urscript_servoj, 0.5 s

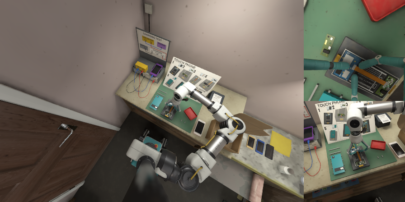R joints 97 29 -95 100 -91 86 74, 495 -22 824, 0 0 -100, -100 6 0, 24, tips 0 -18 167, 16 9 167, -15 9 167. Torso joints 258. Camera 134 19 1755, 32 16 -93, 45 -89 0
servoj([1.6983, 0.5144, -1.6502, 1.7519, -1.5848, 1.5014, 1.2983])
rq_move(221)
set_thumb([0.000, -0.018, 0.167])
set_index([0.016, 0.009, 0.167])
set_middle([-0.015, 0.009, 0.167])
set_torso([0.258])

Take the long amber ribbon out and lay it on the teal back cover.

servoj([1.6859, 0.5233, -1.6508, 1.7585, -1.5957, 1.4838, 1.2968])
rq_move(220)
set_thumb([0.000, -0.019, 0.167])
set_middle([-0.016, 0.010, 0.167])
